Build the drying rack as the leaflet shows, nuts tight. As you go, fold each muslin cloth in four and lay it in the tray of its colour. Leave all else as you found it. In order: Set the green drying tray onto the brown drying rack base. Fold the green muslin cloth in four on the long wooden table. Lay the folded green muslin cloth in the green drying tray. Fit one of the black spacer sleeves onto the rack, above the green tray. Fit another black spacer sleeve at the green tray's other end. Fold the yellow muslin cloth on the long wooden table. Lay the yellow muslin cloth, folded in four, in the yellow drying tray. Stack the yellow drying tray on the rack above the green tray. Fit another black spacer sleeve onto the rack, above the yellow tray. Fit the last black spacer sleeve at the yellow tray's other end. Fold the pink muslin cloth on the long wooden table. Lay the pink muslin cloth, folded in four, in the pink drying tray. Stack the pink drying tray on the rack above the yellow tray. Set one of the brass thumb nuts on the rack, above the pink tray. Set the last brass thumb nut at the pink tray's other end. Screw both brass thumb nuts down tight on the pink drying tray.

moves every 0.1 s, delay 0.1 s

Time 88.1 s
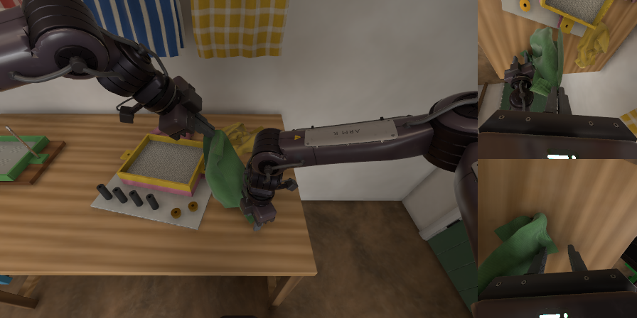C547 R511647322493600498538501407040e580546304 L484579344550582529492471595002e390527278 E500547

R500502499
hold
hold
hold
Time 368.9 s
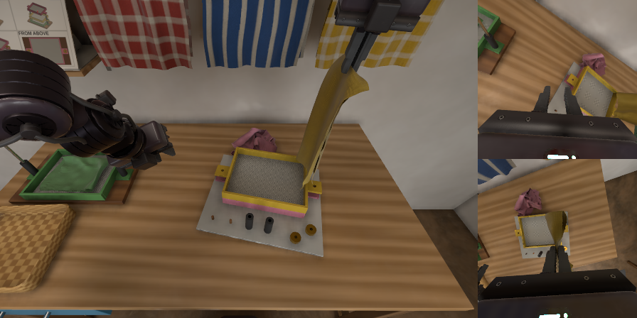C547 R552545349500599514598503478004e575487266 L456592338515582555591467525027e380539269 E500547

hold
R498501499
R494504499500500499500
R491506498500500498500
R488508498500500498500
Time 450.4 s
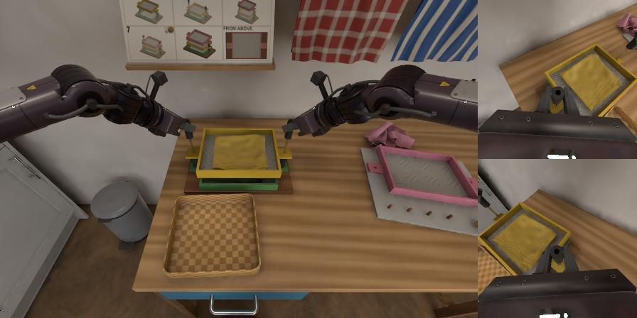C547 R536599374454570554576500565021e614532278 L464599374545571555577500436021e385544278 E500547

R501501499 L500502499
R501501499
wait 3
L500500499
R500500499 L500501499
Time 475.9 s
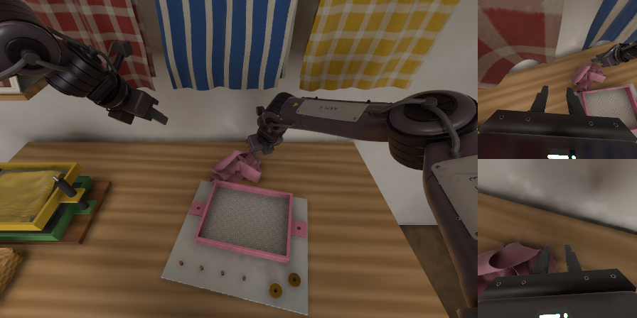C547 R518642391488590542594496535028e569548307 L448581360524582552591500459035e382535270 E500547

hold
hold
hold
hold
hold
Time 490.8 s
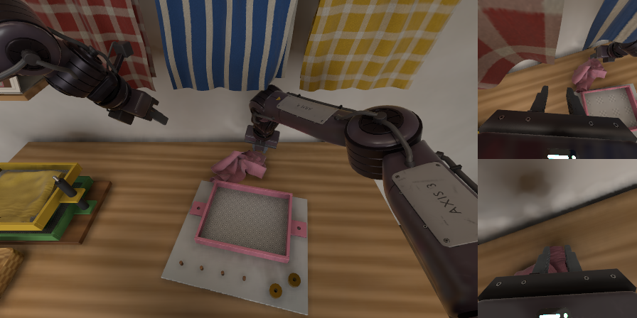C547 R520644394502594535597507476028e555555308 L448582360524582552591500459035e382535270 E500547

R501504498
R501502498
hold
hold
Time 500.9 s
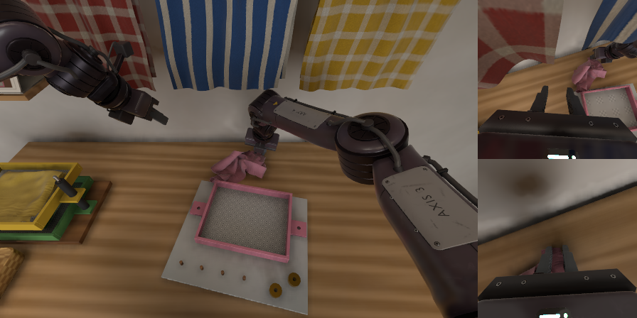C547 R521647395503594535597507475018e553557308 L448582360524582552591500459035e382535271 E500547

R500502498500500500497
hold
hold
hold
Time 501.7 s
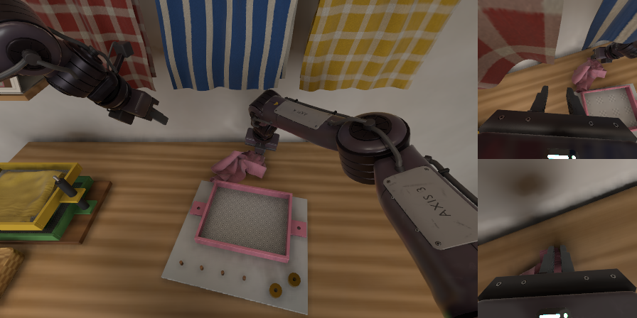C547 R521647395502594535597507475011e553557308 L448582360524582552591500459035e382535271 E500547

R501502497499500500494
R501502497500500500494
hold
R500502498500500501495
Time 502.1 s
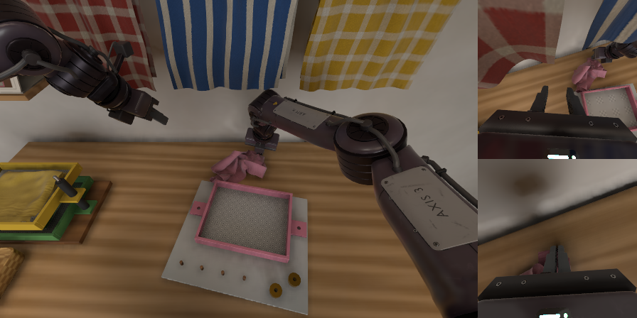C547 R521647395503594535597507475003e553558308 L448582360524582552591500459035e382535271 E500547

hold
hold
R501502497
hold
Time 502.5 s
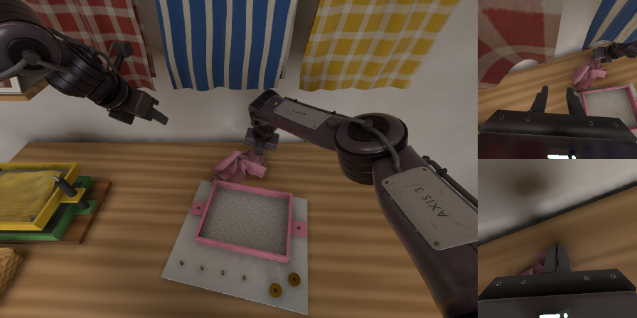C547 R521647395502594535597507475003e553558308 L448582360524582552591500459035e382535271 E500547

hold
hold
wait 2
R501500497500500500510
R501499497500500500512
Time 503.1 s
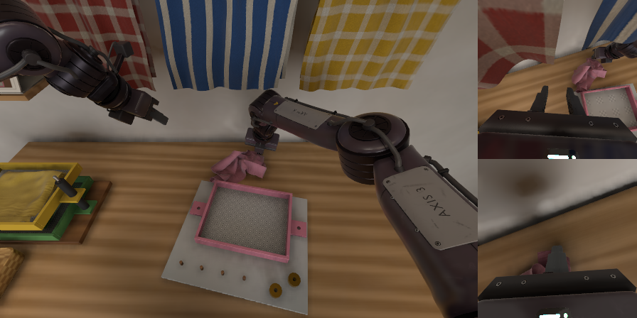C547 R521647395502594535597507475000e553558308 L448582360524582552591500459035e382535271 E500547

R501496498
R500494498499499500517
R497495498498497499500
R494497498497496498510
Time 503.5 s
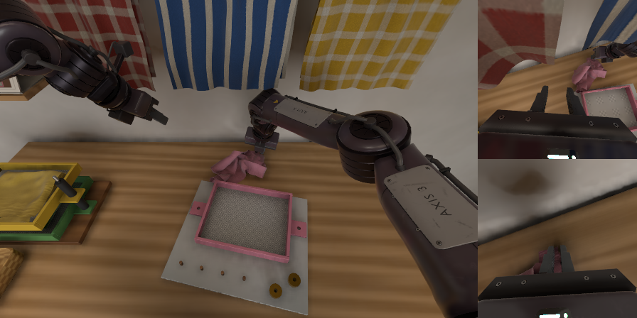C547 R520645395502594534597507476017e553557308 L448582360524582552591500459035e382535270 E500547

R493499498496495498500
R493498498496495498503e460513491
R495499497497496498500e465514490
R495498497498496498500e473514491
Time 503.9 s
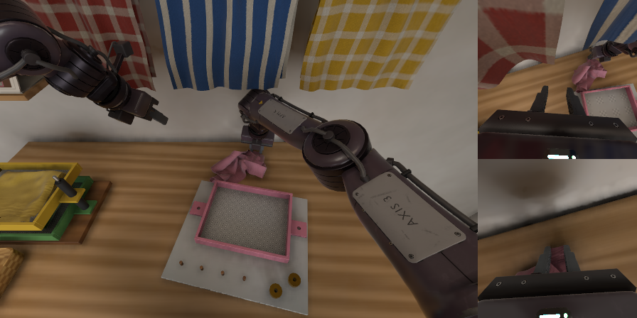C547 R517645395503596528599502483024e540560306 L448582360524582552591500459035e382535270 E500547

Re486510494
R501500496
R503501496
hold
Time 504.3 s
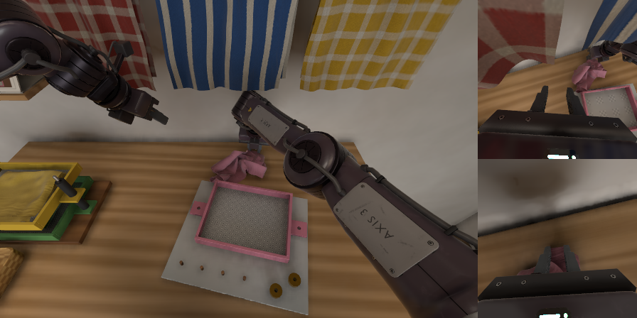C547 R516645395503596527599501486024e533563303 L448581360524582552591500459035e382535270 E500547

hold
R502499496
hold
hold
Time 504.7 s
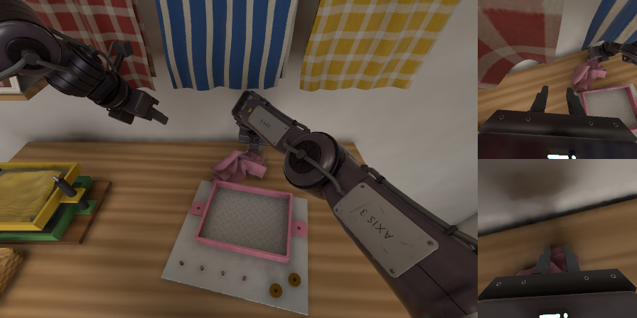C547 R515646395503596527599501486024e533563303 L448581360524582552591500459035e382535270 E500547

hold
hold
hold
hold
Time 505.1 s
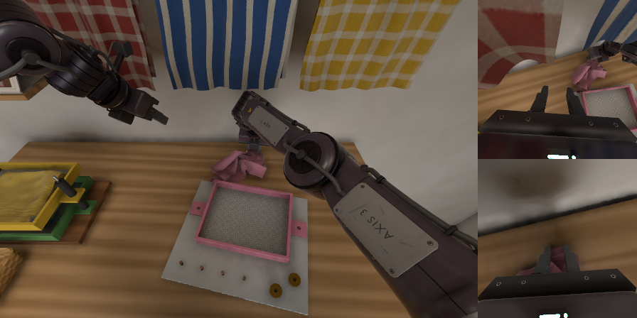C547 R515646395503596527599501486024e533563303 L448581360524582552591500459035e382535270 E500547

hold
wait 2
R502499496e503498501
R502500496e505496502
R503500496e505497501
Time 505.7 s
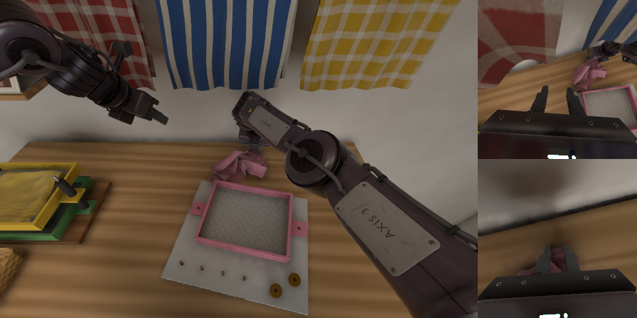C547 R515646395503596527599501486024e534563304 L448581360524582552591500459035e382535270 E500547

R502501495e503499501
R502501496
R502501496
R502501495
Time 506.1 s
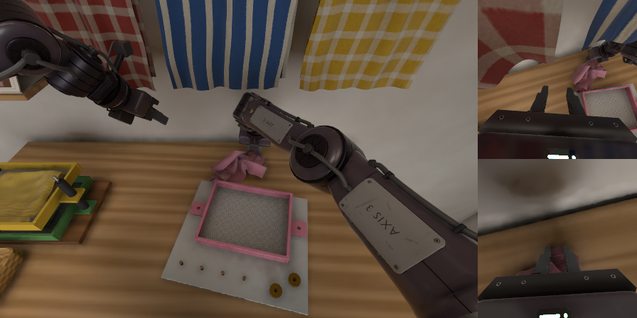C547 R516647395503596527599501486024e536561304 L448581360524582552591500459035e382535270 E500547

hold
hold
R502501496
hold
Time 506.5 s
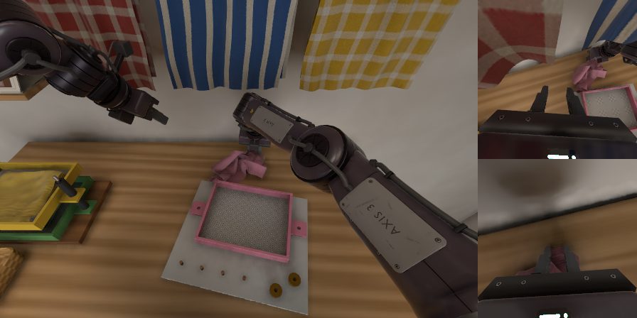C547 R516647395503596527599501486024e536561305 L448581360524582552591500459035e382535271 E500547

hold
R502501496500500501497
hold
hold
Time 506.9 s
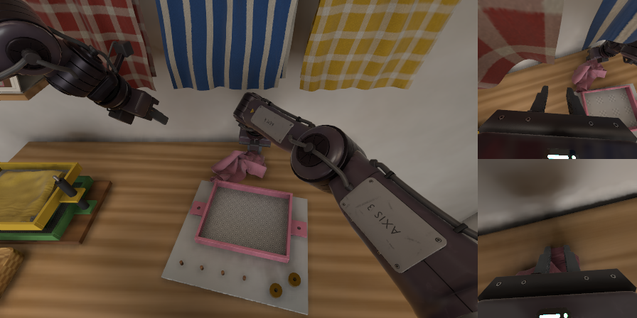C547 R516647395503596527599501486024e536561305 L448581360524582552591500459035e382535271 E500547

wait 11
R502501496500500500497
hold
hold
hold
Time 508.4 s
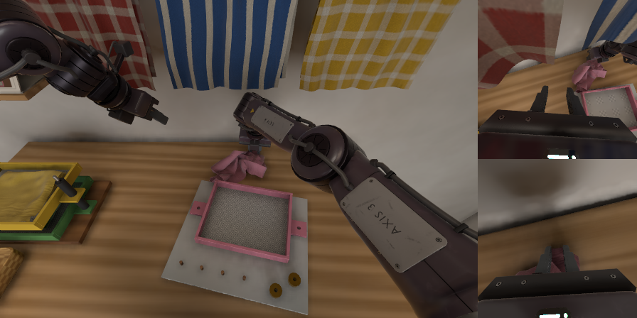C547 R516647395503596527599501486022e536561305 L448581360524582552591500459035e382535271 E500547

hold
hold
R501501496500500500497
hold
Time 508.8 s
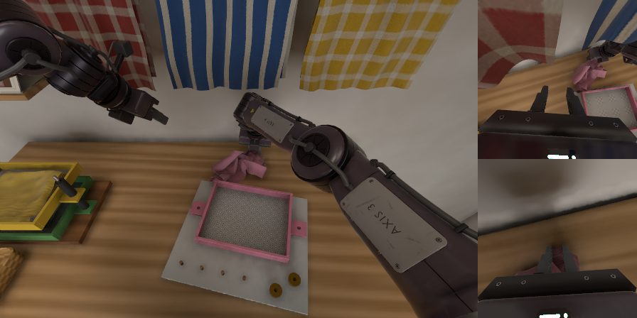C547 R516647395503596527599501486019e536561305 L448581360524582552591500459035e382535271 E500547

hold
hold
R502501496500500501496
hold
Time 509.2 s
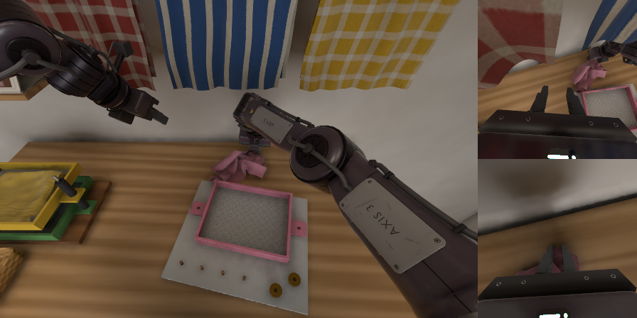C547 R516647395503596528599501486013e536561305 L448581360524582552591500459035e382535271 E500547

hold
hold
R502501496500500500493
R502501496500500500493
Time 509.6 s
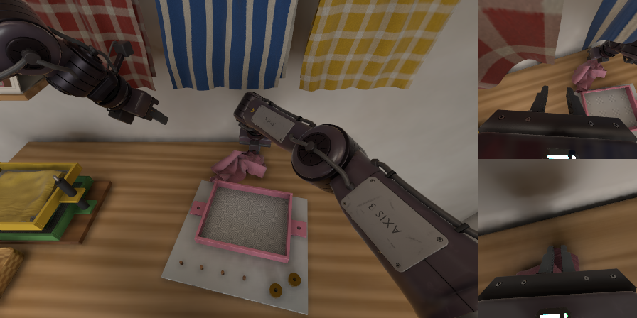C547 R516647395503596528599501485007e537561305 L448581360524582552591500459035e382535271 E500547

R501501496500500500495
hold
hold
hold
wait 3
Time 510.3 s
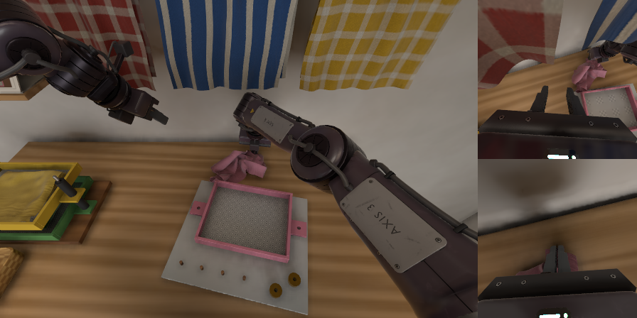C547 R516647396503596528599501485003e536561305 L448581360524582552591500459035e382535271 E500547

hold
hold
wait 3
R502500495
R502499495
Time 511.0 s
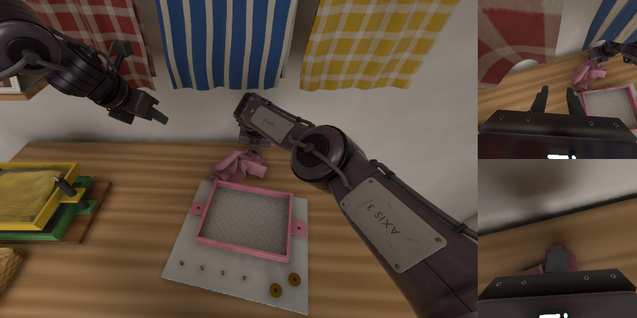C547 R516647396503596528599501485000e536561305 L448581360524582552591500459035e382535271 E500547

R502497496
R502496497500499500500
R505497498504495499500
R505498500508491499500
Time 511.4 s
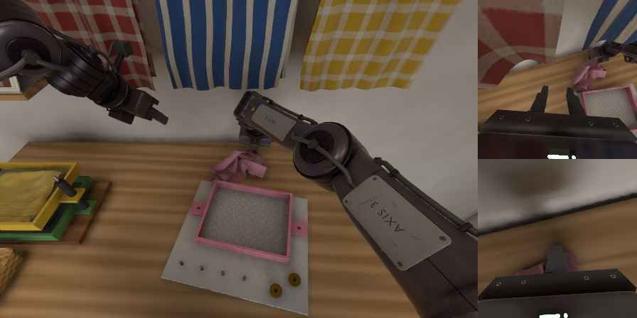C547 R516646395503596527599501486000e537560305 L448581360524582552591500459035e382535270 E500547

R505497501507493500500
R503501499503497500500e506506501
R500503498
R500503497
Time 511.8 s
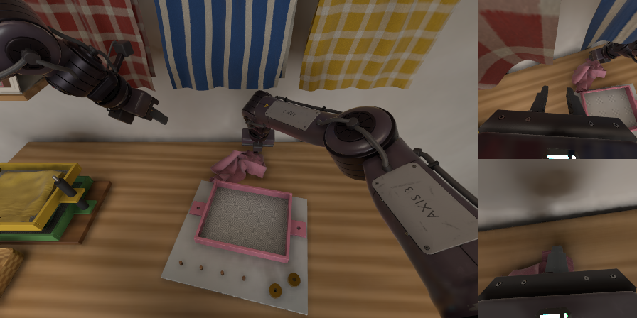C547 R517646396501593536600500495000e548555308 L448581360524582552591500458035e382535270 E500547

hold
hold
hold
R504501497
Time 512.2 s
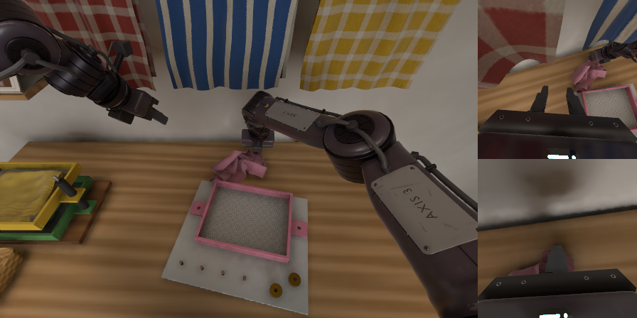C547 R517646396501593536600500495000e548556308 L448581360524582552591500459035e382535270 E500547

R507501496
R510501496
R513501496
R515501496
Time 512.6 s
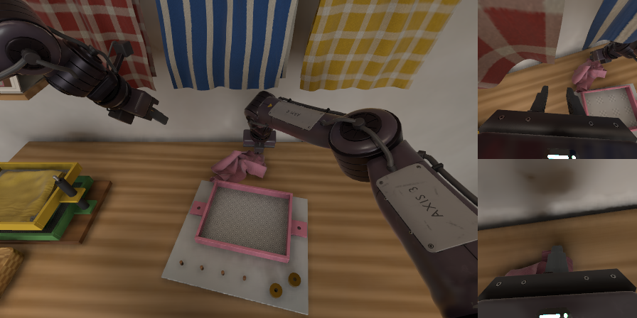C547 R519647396501593536600500495000e551556308 L448581360524582552591500459035e382535271 E500547

R516501496
R515501495
R515501495
R515501494
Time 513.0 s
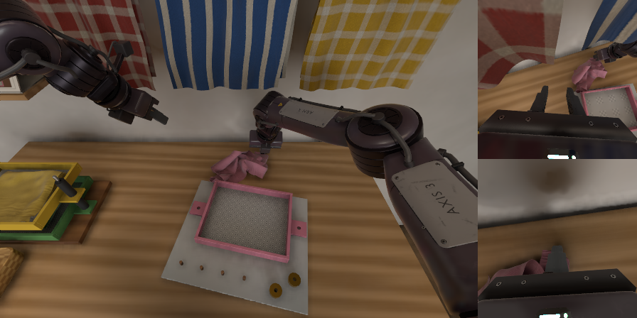C547 R524646395501593536600501495000e557554308 L448581360524582552591500459035e382535271 E500547

R516501494499499500500
R515501493
R515501492498499500500
R514501491498499499500
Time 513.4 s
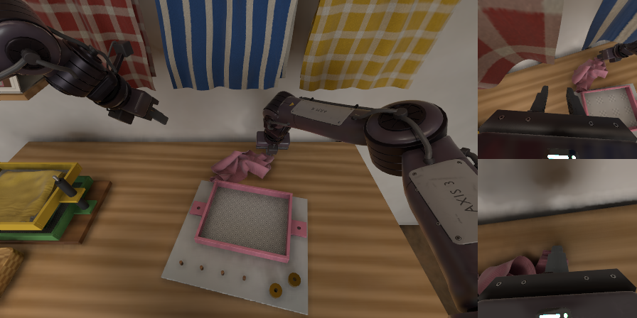C547 R529646393501594535600501496000e564552308 L448581360524582552591500459035e382535271 E500547

R514501491498499499500
R515501491498499500500
R515501492498498500500
R514501492498498500500
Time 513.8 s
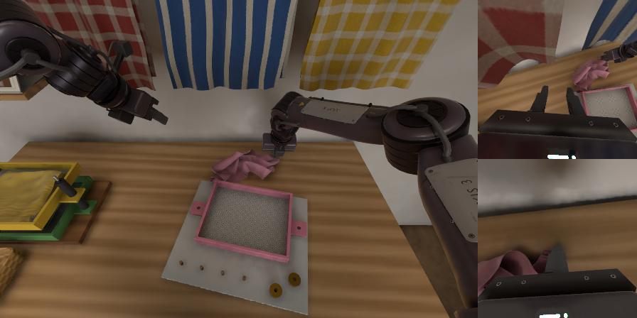C547 R535647390500594533600500498000e570550307 L448581360524582552591500459035e382535270 E500547

R515501491498499500500
R514501491498499500500
R514501491498499500500
R515501492498499500500
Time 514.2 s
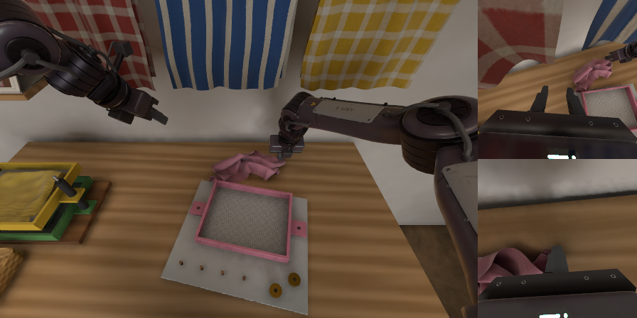C547 R540647387500595531600500500000e575549306 L448581360524582552591500459035e382535270 E500547

R515501492498499500500
R514501492498499500500
R514501491498499500500
R513501492498499499500
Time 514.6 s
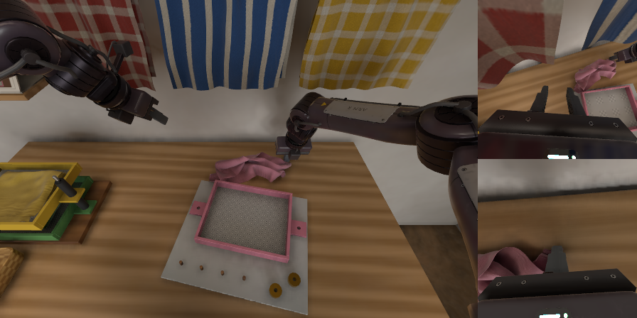C547 R546647384499596528600501502000e579548305 L448581360524582552591500459035e382535270 E500547

R512501493
R510501493499499500500
R508501495499499500500
R505501497
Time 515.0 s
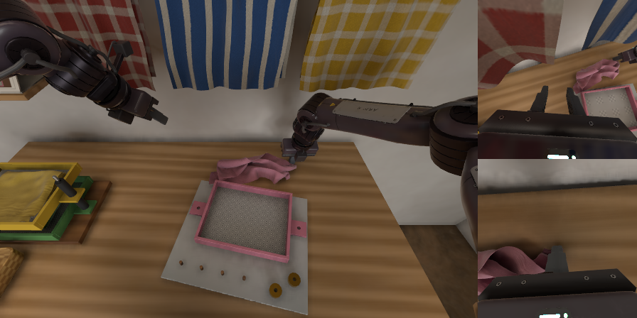C547 R550647382499596527600500504000e583547303 L448581360524582552591500459035e382535270 E500547

hold
hold
hold
hold
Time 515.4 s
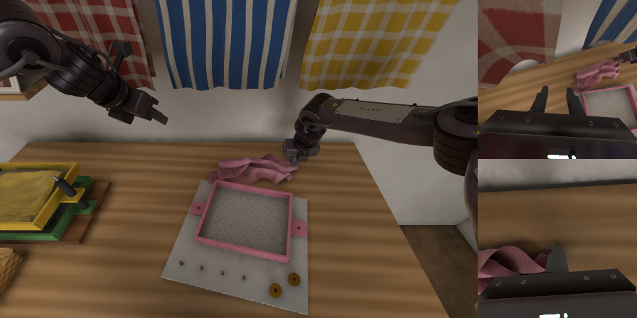C547 R551647382499597526600500504000e584547303 L448581360524582552591500459035e382535271 E500547

hold
R501499498 L502504498500499500500
R501497498 L504510497499497500500
R501494499501501500500 L506516496498496501500
R500491500 L507520495498495501500
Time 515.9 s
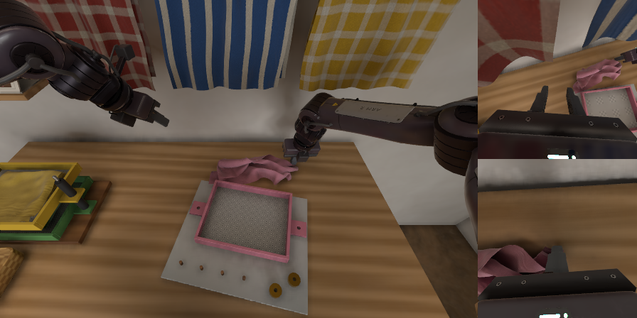C547 R551647381499597526600500504000e584547303 L449583360523582552592500460035e382535271 E500547

R499489499501501500500 L508524494498494501500
R499489499501501500500 L508526494498494501500
R499489499501501500500 L508527494498493501500
R499489499501501500500 L508527494498493501500
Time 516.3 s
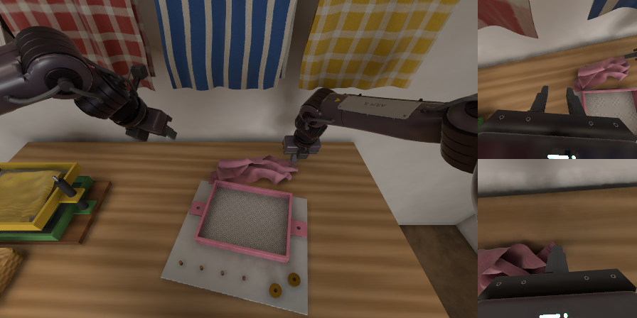C547 R551643381499596527600500503000e585545302 L451593358518584551594500467035e384537275 E500547

R500489498501501500500 L509527494497494501500
R501488497501501500500 L510526495497494501500e512503516
R503487493502501500500 L512525498496493501500e517501520
R506486489503501500500 L514524501495493502500e522502524
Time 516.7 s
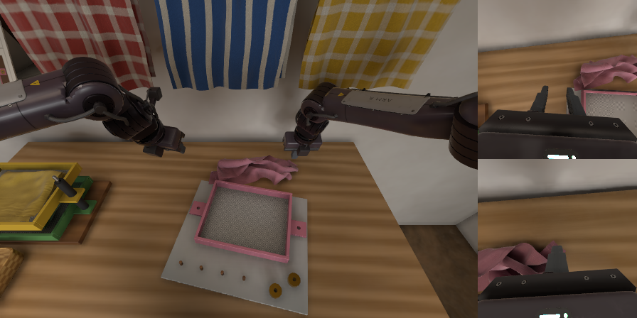C547 R550638381500596529600500501000e586542301 L455605356512586549597500477035e388539280 E500547

R508486486504500500500 L516522504494493502500e527502526
R509484485504500501500e518489488 L516522505494493502500
R509485484504500500500 L516521505494493503500
R508484484504500500500 L516521504494493503500
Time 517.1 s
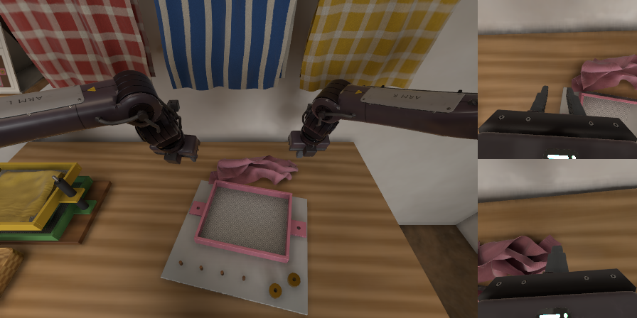C547 R553632377500594533600500501000e595537296 L461616358504590543599501487035e398540291 E500547

R508485484503500500500 L516522504494493502500
R508484484503500500510 L515521505494494502500
R508484482503500500509 L510518504496496502500
R507483480504500500516 L506514502498498501500
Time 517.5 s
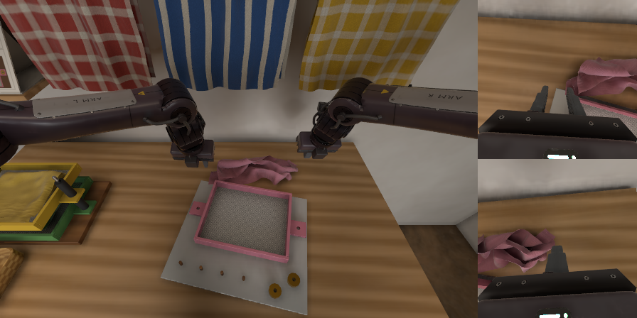C547 R557625369500592539600500501000e603534289 L469627361496594533600505499035e411543300 E500547

R505481478504500500500 L503512501
R505480477503500500515 L501511500
R505481478503500500500 L499511501
R505481479503500500524 L500511501
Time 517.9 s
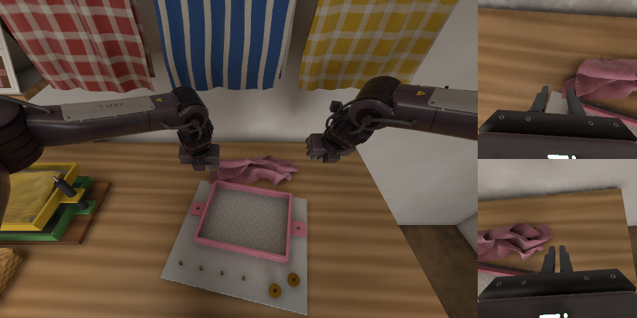C547 R559618361499590544600500501008e611532280 L471633362494595531600506500035e415546302 E500547

R504482480503500500500 L501511501
R504484481502500499504 L501509501
R503488485502500499500 L500507500
R501491489 L499505499
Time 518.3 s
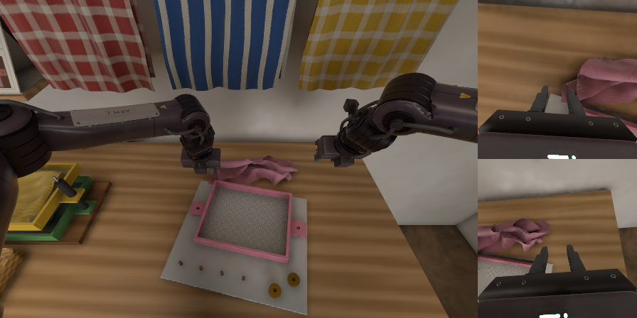C547 R562610352500587548600500501036e618532272 L471638363494595531600506500035e417549303 E500547

R500495494
R499498498500500500500
hold
R500499499
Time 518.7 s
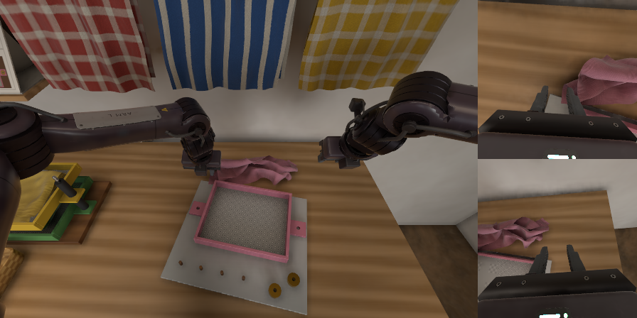C547 R563608349500587550600500501036e619532269 L471640363494595531600506500035e417549303 E500547

L500499499
hold
R498499499
R497499499
hold
